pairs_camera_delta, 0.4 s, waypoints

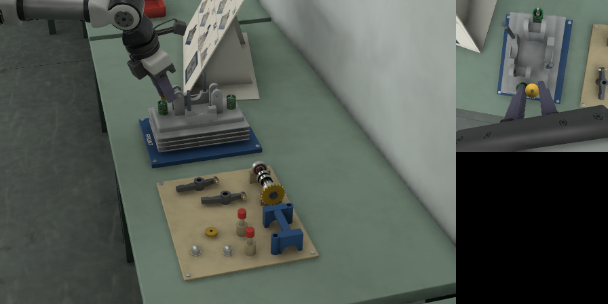R -134 -128 1493, 29 68 67, 56 45 -69, 23. Base. Camera 1695, -1 -84 -55

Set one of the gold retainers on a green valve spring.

position x=-13 y=-7 z=+23 rotation rx=+0.4 ry=-1.5 rz=-1.1 grip=-23 | base forward=+0 left=+0 turn_left=+0.0
